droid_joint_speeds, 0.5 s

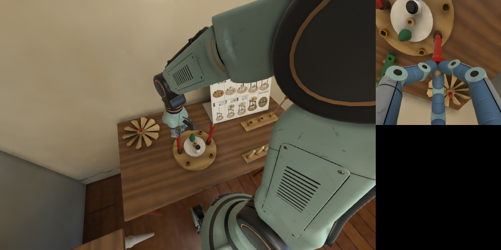R joints -19 6 120 -3 48 -68, 355 123 227, -1 0 -100, 1 100 0, 4, tips 0 -11 146, 7 4 146, -9 5 146. Torso joints 284. Base. Camera 40 186 725, 55 -19 -81, -33 -94 0

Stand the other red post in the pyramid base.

[0.00, 0.08, 0.05, -0.01, -0.13, 0.01, 1.00, 0.000, 0.000, 0.000, 0.002, -0.001, 0.002, 0.000, 0.000, 0.000, -0.001, 0.000, 0.000, 0.000]
